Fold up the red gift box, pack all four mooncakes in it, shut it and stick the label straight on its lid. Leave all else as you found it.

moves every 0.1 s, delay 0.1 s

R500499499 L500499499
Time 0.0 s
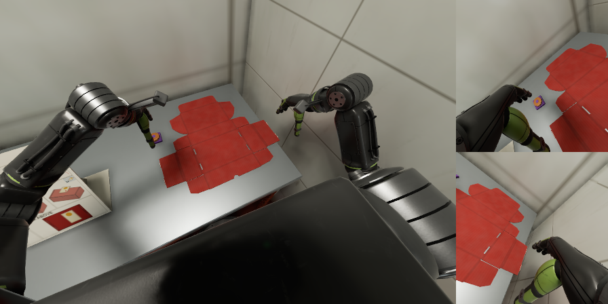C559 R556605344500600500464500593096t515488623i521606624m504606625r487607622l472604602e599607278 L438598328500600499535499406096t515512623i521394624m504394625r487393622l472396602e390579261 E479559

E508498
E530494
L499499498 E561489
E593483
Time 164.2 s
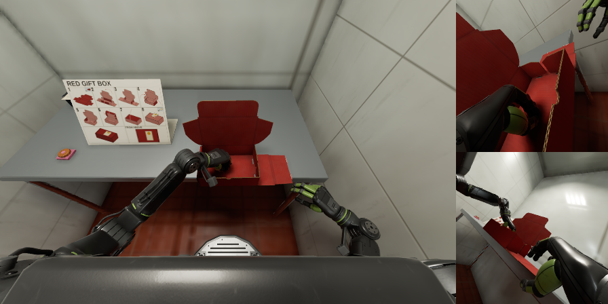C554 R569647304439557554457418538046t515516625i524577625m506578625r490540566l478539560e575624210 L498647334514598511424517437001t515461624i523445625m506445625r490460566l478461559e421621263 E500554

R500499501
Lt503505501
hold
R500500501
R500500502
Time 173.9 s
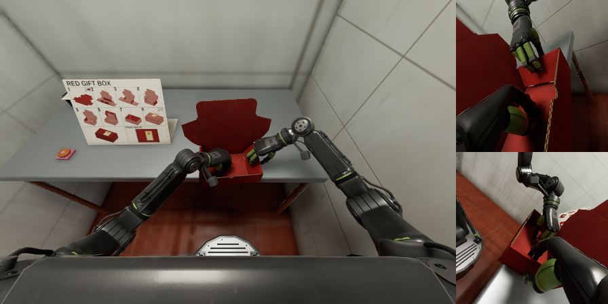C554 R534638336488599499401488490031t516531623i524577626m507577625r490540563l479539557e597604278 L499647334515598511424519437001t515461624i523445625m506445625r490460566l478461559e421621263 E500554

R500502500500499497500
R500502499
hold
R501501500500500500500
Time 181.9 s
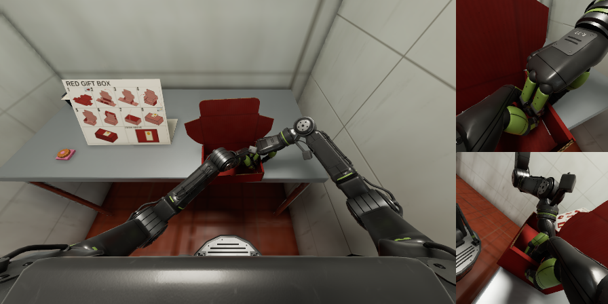C554 R535638336484599498402484491004t515537624i522556623m505556622r490543556l478542551e597604276 L529646336556582485491488401004t515462624i524444625m506442626r490460566l478461559e442621270 E500554

R492499497t502519493i501500500m501500499 L491500496m500491504
R494500498500500500500t502516495m500500499 L484501496i505490502m500494503
R497501498500500499500t501512496i500499499 L479501496m500496502
R499503498t501508497i499496499 L475501497i502497500m500499500
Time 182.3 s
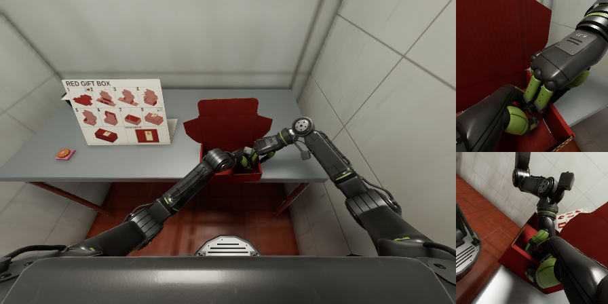C554 R533638336484599498402484490005t516541623i523561624m506561623r490543556l478542551e596604277 L524645335558580485489489401011t515462624i528435628m507436629r490460566l478461559e436622268 E500554

R500505499500500499500i499496499m500497499 L475501497i496507498m499501499
R500507499500500499500t500506498 L481500497i495510498m499503499
R500509498t500505498 L488500498m499504498
R500511498t500504499 Lm500504498
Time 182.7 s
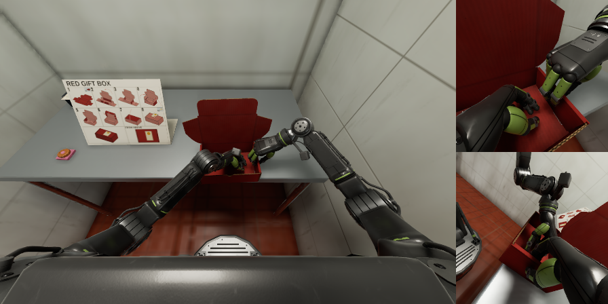C554 R533639336485599499402485490005t516541623i523562624m506561623r490543556l478542551e596605277 L516646334557581485489489401007t515462624i525442626m506438628r490460566l478461559e430622267 E500554

R500512498m500498499 Lm500504498
R500512498 Lm500503499
R501514498499500498500i500497499 Lm500503499
R501515498t500507498i500499500m500500501 Li500501500
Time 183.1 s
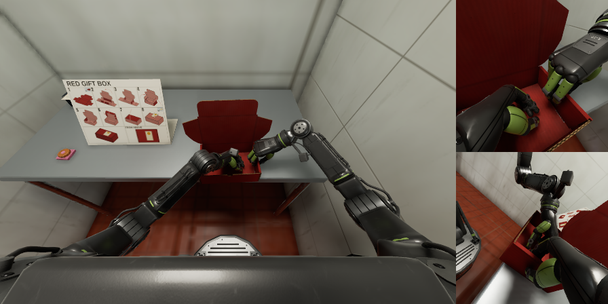C554 R533641337484599500402485490006t516540623i523561624m506561623r490544555l478542551e596605277 L515646334557581485489489401004t515462624i524444626m506443626r490460566l478461559e430622267 E500554

R501515498
R501515498
hold
Rm500499499
hold
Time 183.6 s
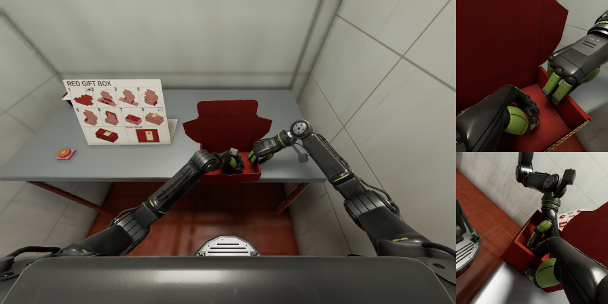C554 R533641337485599501402485489006t516540623i523561625m506561624r490544555l478542551e596605277 L515646334557581485489489401003t515462624i524444626m506444625r490460566l478461559e430622267 E500554

hold
hold
L499500502
L498501502
hold
L499500501
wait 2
R501514498t501515494i499495498m500496498r500499501 L497499502502503502500
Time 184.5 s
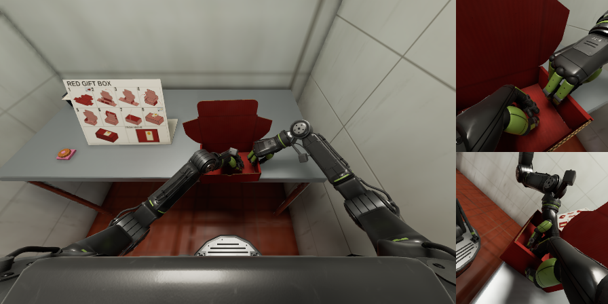C554 R533641337485599501402485489006t516540623i523561625m506561624r490544555l478542551e596605277 L515646335557581485489489401003t515462624i524444626m506444625r490460566l478461559e430622267 E500554

R501512498496501499500t502522490i499491497m500492497 L493498503505508506500
R501511498496502499500t502522490 L490497503507511509500
R501510498t502523490i499490497m499492497 L489497503507512510500e485489514
R501509498497502498500m499492496 L489498503507512510500
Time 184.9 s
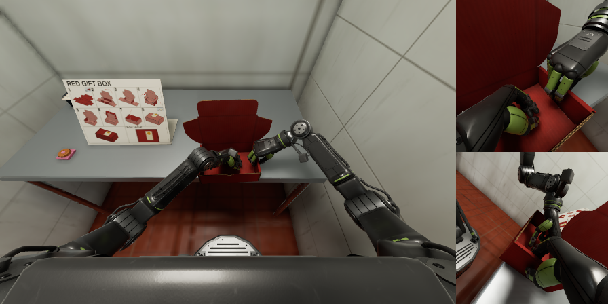C554 R533641337485599501402485490004t516541623i523561624m506560624r490544556l478542551e596605276 L512645335547587485478495403003t515462624i524444626m506444625r490460566l478461559e425618272 E500554

R500507498497503498500 L488498502507512509500
R500506498 L489497502508511509500
R501505498497502500500 L490497502509511509500
R501504498 L491499500509511508500
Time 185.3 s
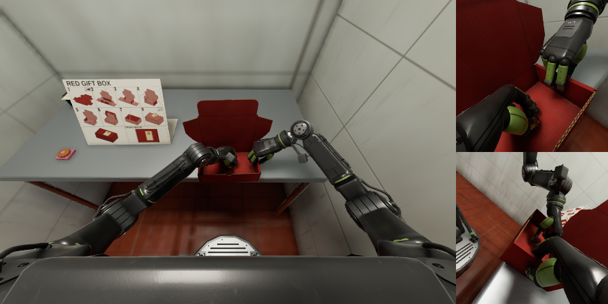C554 R533641337486599501401486493004t516542623i523561625m506561624r490543556l478542551e597605276 L506645337531594489461502408003t515462624i524444626m506444625r490460566l478461559e420614275 E500554

R501502498 L492500499510511507500
R501501498 L492500500511511507500
R501500498 L492500500511511507500
R500499498 L493501499510510507500
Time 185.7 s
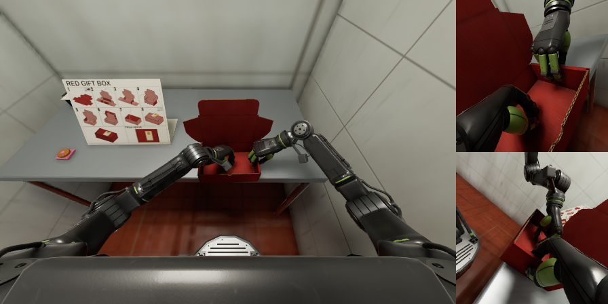C554 R533640336486599500401486494004t515542623i523561625m506561624r490543556l478542551e597605275 L502645337519598500445511417003t515462624i524444626m506444625r490460566l478461559e416611276 E500554

R500498498 L493502499510510507500
R501498499 L494503499508508505500
R501498500 L496505500505504503500
R500498504500501500500 L498506505502503501500
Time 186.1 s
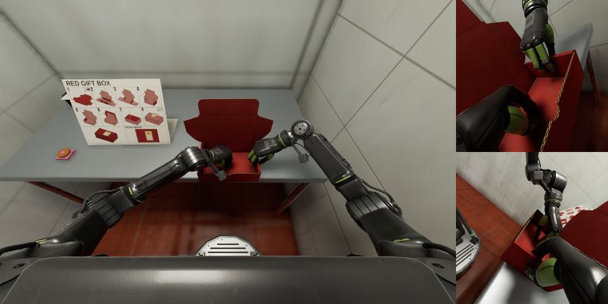C554 R533640336486599499401486494004t516542623i523561625m506561624r490543556l478542551e597605275 L499646337511599511434516427003t515462624i524444626m506444625r490460566l478461559e413610275 E500554

R498498510500502500500 L499504511
R497498514499503500500 L498504518500502500500
R497498516499503500500 L498503521500503500500t499501500
R498497515500503501500 L497503519500503500500
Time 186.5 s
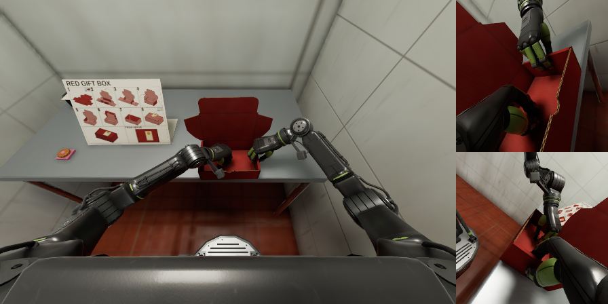C554 R533640341487599499401487497004t515542623i523561625m506561624r490543556l478542551e594604279 L499647343511599512431516430003t516462624i524444626m506444625r490460566l478461559e414607280 E500554

R498497511500503501500 L498503515500502500500
R499496506 L499503508t498501501
hold
Lt498502501
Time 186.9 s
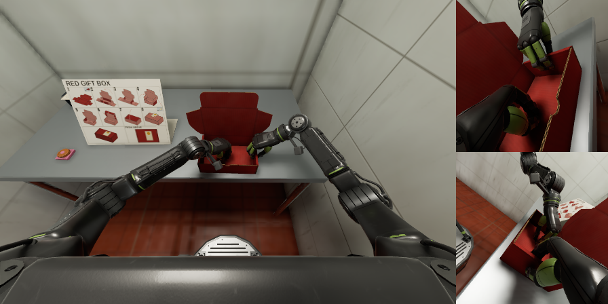C554 R533640345486599500401486500004t515542623i523561625m506561624r490543556l478542551e593604281 L498647349512599511429516432002t516461624i524444626m506444625r490460566l478461559e414605282 E500554

R499498499
Rt503522489
Rt501511496i499495498m500496498 L499505500t498503500
R498498499t500499500i500501500m500501500 L499506500500501500500t497503500
R498497499500501500500t500498500i500502500m500502500 L499507500
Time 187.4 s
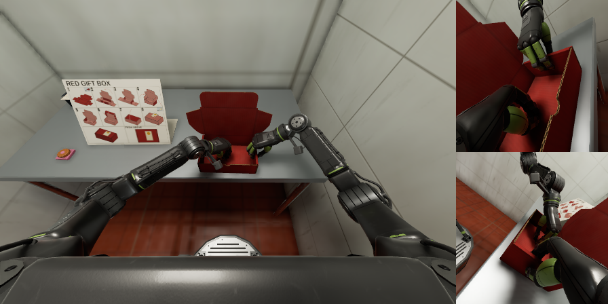C554 R533640345486599500401486500006t515540624i523561625m506561624r490543556l478542551e592604281 L498647349512599512428517432003t516462624i524444626m506444625r490460566l478461559e414605283 E500554

R498495500t500497500i500505500m500504500 L499508500
R499491500t500490500i500506501m500506501r500499502l500499502 L499509500
R499485500t500488500i501503500m500503501r500500504l501498503
R501478498500501500500i501501500m500502501r500499504l501498505 L499509500499500501500t497502501
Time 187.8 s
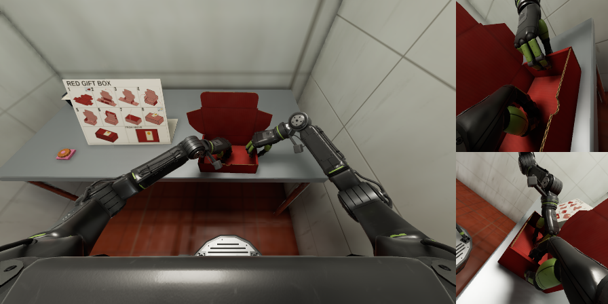C554 R532636346486599500401486501021t515530624i523567625m506567625r490542558l478540553e593603283 L499647350512599512428517432003t516462624i524444626m506444625r490460566l478461559e415605283 E500554

R504472496500502501500t500496500r500497504l501499503
R508473495500505503500r500498504
R512479495501508506500r500499505l500500502e518498487
R515486497501511508500m501500500
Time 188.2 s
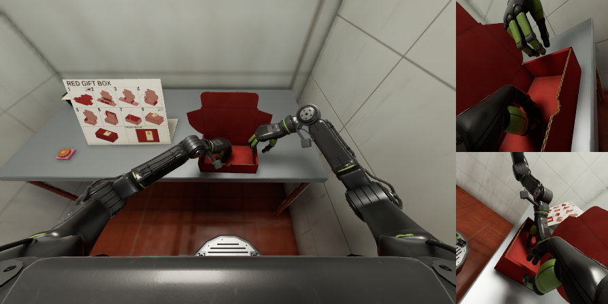C554 R535625344481598502402481508026t515526624i524567625m506567625r490540564l479539556e599601279 L499647350512599511428516433003t516463624i524444626m506444625r490460566l478461559e415605284 E500554

R516490498501513509500l500500502
R515492499502514509500i500501500l500500502 Lt496501501
R515492500502514509500
R517491504502514509500
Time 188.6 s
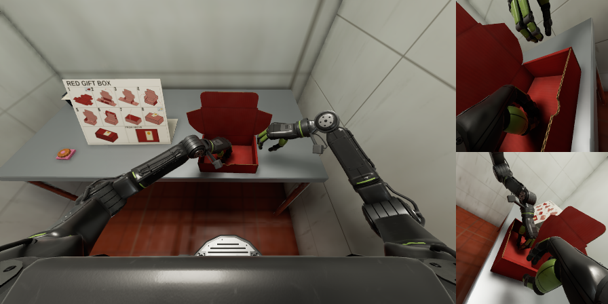C554 R541621344469595510409468527026t515526624i524567625m507567625r490540566l478539559e605603269 L499647350512599511428516433003t515462625i524444626m506444625r490460566l478461559e415605284 E500554

R519490510502514508500l501500501 Lt497501500
R520489516502515506500
R521488520502516505500 Lt497502499
R518489519502513504500
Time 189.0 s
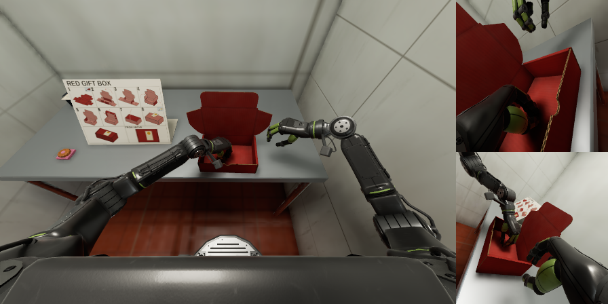C554 R550616350463591521422458546026t515526624i524568625m507567625r490540566l479539560e608603264 L499647350512599511428516433003t515462625i524444626m506444625r490460566l478461559e415605284 E500554

R514492514502510502500
R508495509501506501500
hold
hold
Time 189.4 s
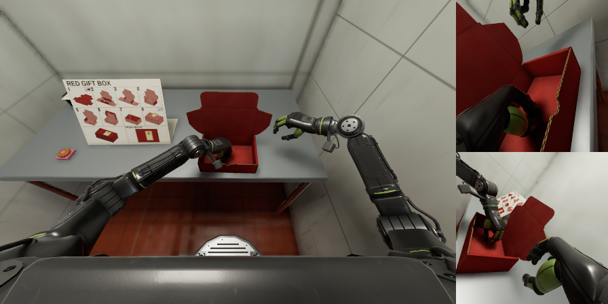C554 R554613355463589526428455552026t515526624i524568625m507567625r490540566l479539560e609603263 L499647350512599511428516433003t515463624i524444626m506444625r490460566l478461559e415605284 E500554

R499500500 Lt497501501
hold
L498509500
R499500500
Lt497501500
R499500500
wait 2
R504500522503505503500t500504500i500496500m500496500 L498510500
R507501543505510506500
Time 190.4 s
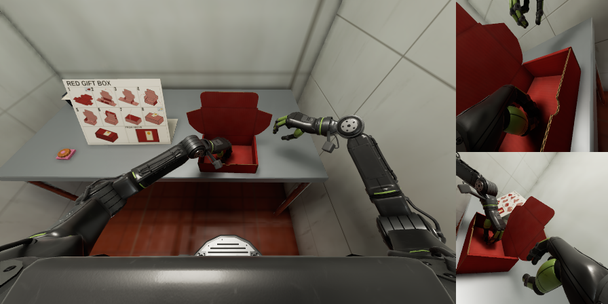C554 R554614356463589527428454552026t515526624i524567625m507567625r490540566l479539560e607604264 L499647350512599511428516433003t515462624i524444626m506444625r490460566l478461559e415605284 E500554

R501504549504509506500i500496500m500496500 L498511500
R492506547503506504500t500503500i500496500m500496500
R480509538502505501500i500496500m500496500 Lt497501501
R472511526501504500500t500503500i500496500m500495500
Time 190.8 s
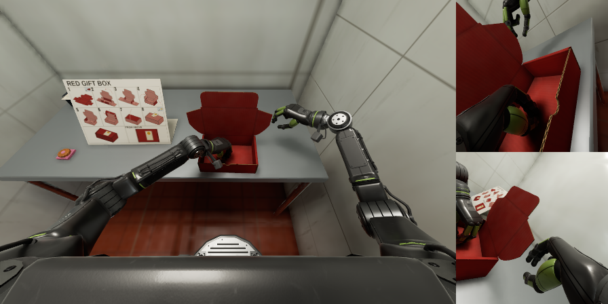C554 R553615376460584536439446557016t515531624i524562625m507561625r490540566l479539560e597605276 L499647350512599511428516433003t515462624i524444626m506444625r490460566l478461559e415605284 E500554

R476510505501504500500t500503500i500496500m500495500
R484505485501505500500t500503500i500496500
R492499473500505500500t500503500
R496494469500505500500t500503500i500498500
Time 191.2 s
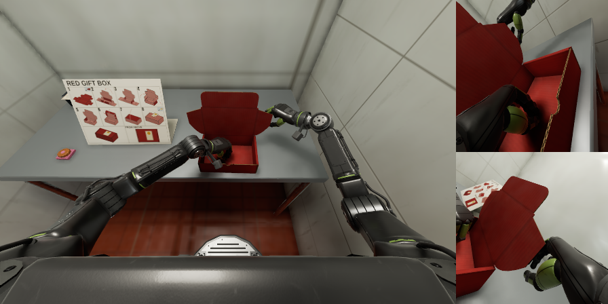C554 R545619375462584539442446561007t515534624i524557625m507556625r490540566l479539560e596609271 L499647350512599511428516433002t515462625i524444626m506444625r490460566l478461559e415605284 E500554

R492491469500504500500t500503500i500501500
R486489472500503500500t500501500i499499500m500499500
R479486476500504500500t501508498i499496499m499496499r500500498l500500498 Lt497502500
R474485481499504500500t502514495i499492497m499493497r500500497
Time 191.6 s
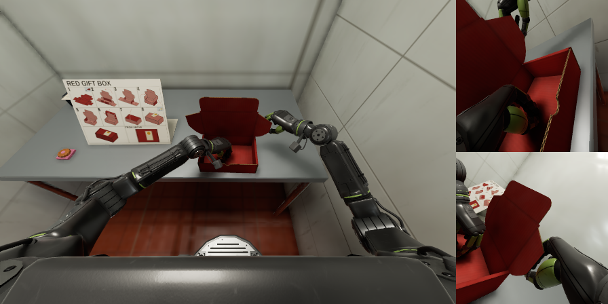C554 R541615363465584542446445565004t514536624i523556625m507555625r490540566l479539560e598612262 L499647350512599511428516433002t515462625i524444626m506444625r490460566l478461559e415605284 E500554

R468486491499504500500t502513495i499494498l501500497
R464489500500504500500t501508497i500498499m500497498r500500497
R466494509500503500500t501505498i500499500m500499499r500500497l501500498
R479499510t501504499i500499500r500500497l500500498 Lt501502501
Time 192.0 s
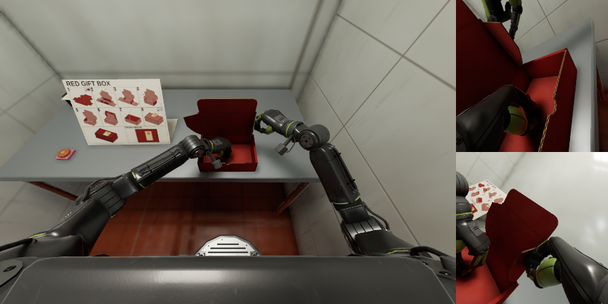C554 R528609360468584544451445568000t515542622i523551624m506551623r490540562l480539556e588616266 L498647350511599512428516433002t512461624i524444626m506444625r490460566l478461559e415605284 E500554

Ri500499500m500499500r500500497l500500498 Lt502504501
Rt501503499m500500501r500500497l500500498
R501500500500500500500t500496502i501504501m501505502r500500502l500500502 L501500500500500500500t502505501
Rm501506502
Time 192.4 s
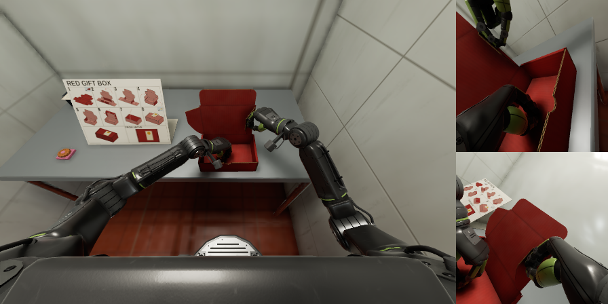C554 R525609362468584544452445569000t515542622i523552624m506551624r491540559l479539554e587617267 L498647350511599512428516433001t513460623i524444626m506444625r490460566l478461559e415605284 E500554

Rm501506502 L500500500t503505502
Rm500501501r500500502l500500502 Lt502503501
Ri500502501m500499500r500500502
Ri500503501l500500502
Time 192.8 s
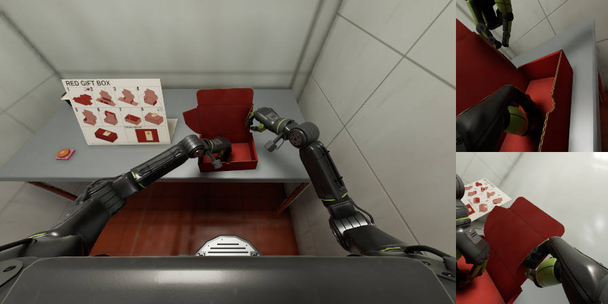C554 R525609361468584544452446569002t515538624i524554625m507556626r491540563l479539558e587617266 L498647350512599512428517433004t515463624i524444626m506444625r490460566l478461559e415605283 E500554

R497499500r499500502l500500502 L500503497t501502501
R495499502500501500500 L500506496499500500500
R493499504r500500502 L500509495t502502501
R493500504501501499500i501503501 L500512495
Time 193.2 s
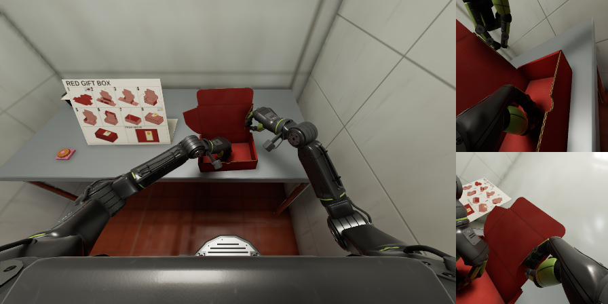C554 R524609363469584544453446569002t515538624i523555625m507555625r490540565l479539559e585617268 L499647350512599512428517433002t513461624i524444626m506444625r490460566l478461559e415605283 E500554

R492503511501502499500 L500512496
R490506520500503500500 L500512496t504505501
R494505517m499502500 L500512497t505506502
R501501507500500500500i500499499 L500512497498500500500t506506502
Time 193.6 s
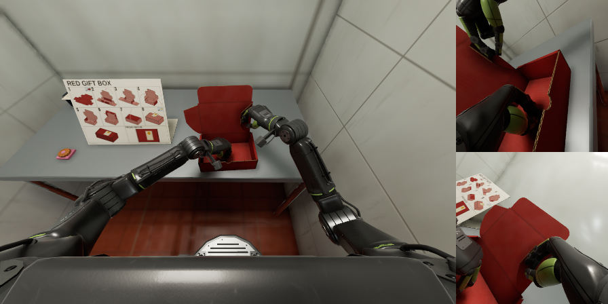C554 R521611369470584546454445570002t515538624i524557626m506554625r490540566l479539559e581617272 L499647350512599512428517433000t513460623i524444626m506444625r490460566l478461559e415605283 E500554

R512496490500498500500i500498499 Lt506507503
R523489475500498500500 Lt506508503
R533489475500497500500m501502501 Lt506509503
R540494484499496500500m501500501
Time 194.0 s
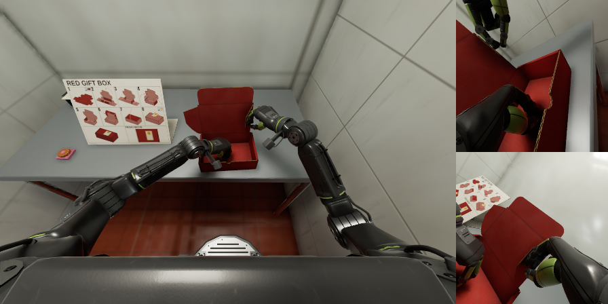C554 R529608362469584545452445569002t515538624i524555625m506556625r490540566l479539559e590615266 L498647350512599512428517433000t514459624i524444626m506444625r490460566l478461559e415605283 E500554

R537501484498495499500 Lt506510503
R526507475496495497500m500499500 Lt507510503
R514509471495495497500 L501512496t507510503
R506508474496496497500 Lt507510502
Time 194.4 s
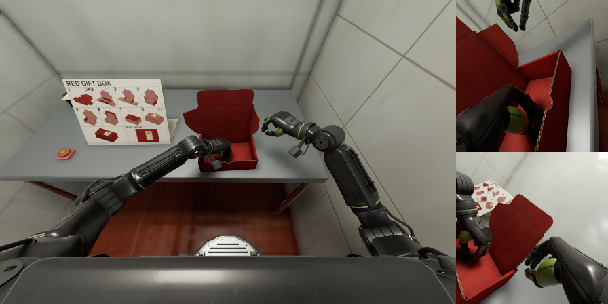C554 R541610351469587539446450568002t515538624i524555625m506556626r490540566l479539559e604610257 L498647350512599512428517433001t514460624i524444626m506444625r490460566l478461559e415605283 E500554

R502505483 Lt507511502
R501502494499499499500
R500500500
Lt508511503
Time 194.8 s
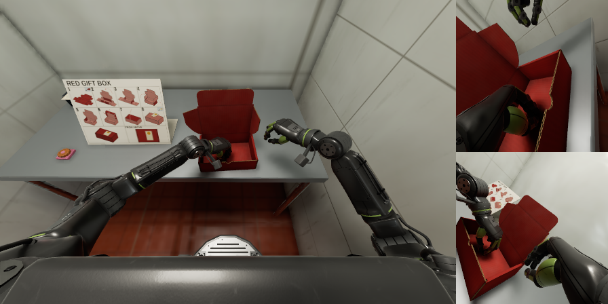C554 R542612347470588536443453567002t515538624i524555625m506555626r490540566l479539559e606609254 L498647350512599512428517433002t514461623i524444626m506444625r490460566l478461559e415605283 E500554

Lt508511503
hold
Lt508512503
R501499499
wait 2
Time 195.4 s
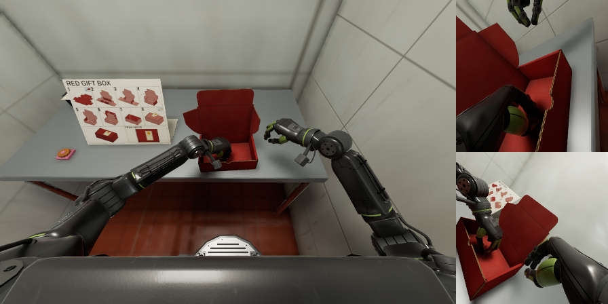C554 R542612347470588536443453567002t515538624i524555625m506555626r490540566l479539559e606609254 L498647350512599512428517433002t515461624i524444626m506444625r490460566l478461559e415605283 E500554

R498501513501499501500e493503510 L501513495
R496502527502497502500e488502520 Lt508513504
R495503532503496503500 L501514495
R496503531503496503500 L501515495
